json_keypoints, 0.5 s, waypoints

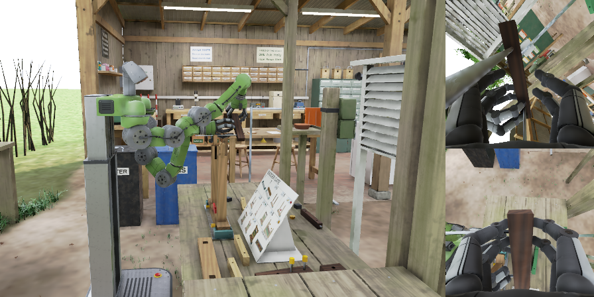R 597 154 1175, -6 56 -82, 100 9 -1, 32, tips 18 -22 145, 18 26 145, -18 26 145, -18 -22 145. L 568 98 1126, 100 6 2, -3 73 -68, 48, tips 19 32 147, 18 -32 146, -18 -32 147, -18 32 147. Base. Camera 252 -1837 1364, 13 97 -18, 99 -13 1
{"right": {"points": [603.8, 85.9, 1273.4, 570.6, 151.2, 1174.8, 622.6, 155.9, 1174.2], "thumb": [17.6, -21.9, 144.9], "index": [18.4, 26.3, 145.2], "middle": [-18.4, 26.3, 145.4], "ring": [-18.4, -22.0, 145.0]}, "left": {"points": [448.3, 90.6, 1123.4, 567.1, 122.7, 1102.5, 569.1, 73.0, 1149.1], "thumb": [18.7, 32.1, 146.8], "index": [18.4, -32.0, 146.4], "middle": [-18.4, -32.1, 146.7], "ring": [-18.4, 31.7, 146.5]}, "base": [0.0, 0.0, 0.000]}

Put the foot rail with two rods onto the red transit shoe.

{"right": {"points": [603.5, 86.2, 1274.3, 577.7, 151.7, 1175.3, 614.8, 155.1, 1174.9], "thumb": [17.7, 21.6, 117.9], "index": [19.4, -33.2, 96.5], "middle": [-17.4, -33.6, 95.5], "ring": [-17.4, 34.1, 101.0]}, "left": {"points": [463.1, 91.2, 1124.9, 581.9, 123.1, 1104.1, 583.8, 73.4, 1150.8], "thumb": [18.7, 31.6, 146.9], "index": [18.4, -32.4, 146.9], "middle": [-18.4, -32.3, 146.7], "ring": [-18.4, 32.2, 147.0]}}
